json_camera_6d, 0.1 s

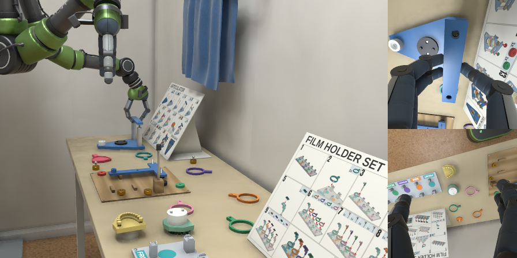R -197 -127 961, -3 97 22, -21 -22 95, 126, tips 0 -75 146, 12 74 147, -12 74 147. L -254 -44 1854, -9 98 19, 93 2 36, 20, tips 0 19 144, 12 -19 146, -12 -19 146. Base. Camera 481, 3 -98 -22
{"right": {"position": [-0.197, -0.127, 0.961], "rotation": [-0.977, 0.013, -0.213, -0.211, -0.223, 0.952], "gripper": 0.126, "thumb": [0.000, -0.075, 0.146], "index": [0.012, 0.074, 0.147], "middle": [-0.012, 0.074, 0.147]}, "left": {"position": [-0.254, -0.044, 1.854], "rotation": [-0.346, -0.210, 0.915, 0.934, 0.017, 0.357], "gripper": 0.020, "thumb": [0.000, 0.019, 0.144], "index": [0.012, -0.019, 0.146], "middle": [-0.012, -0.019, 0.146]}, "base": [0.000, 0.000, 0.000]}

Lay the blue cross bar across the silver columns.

{"right": {"position": [-0.197, -0.128, 0.961], "rotation": [-0.977, 0.014, -0.213, -0.210, -0.223, 0.952], "gripper": 0.126, "thumb": [0.000, -0.075, 0.146], "index": [0.012, 0.074, 0.147], "middle": [-0.012, 0.074, 0.147]}, "left": {"position": [-0.254, -0.041, 1.854], "rotation": [-0.346, -0.210, 0.914, 0.934, 0.016, 0.357], "gripper": 0.005, "thumb": [0.000, 0.001, 0.138], "index": [0.012, -0.003, 0.140], "middle": [-0.012, -0.003, 0.140]}, "base": [0.000, 0.000, 0.000]}
